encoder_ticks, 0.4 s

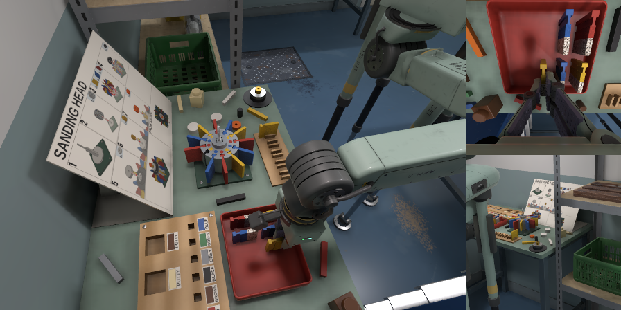R joints -66 107 92 89 73 89 1, 744 194 865, 0 -1 -100, -39 -92 1, 7. Torso joints 587. Base. Camera 939 286 1392, -34 -51 -79, -83 56 0
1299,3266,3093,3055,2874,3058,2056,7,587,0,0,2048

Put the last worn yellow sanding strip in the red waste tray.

1298,3258,3101,3062,2882,3047,2053,22,587,0,0,2048
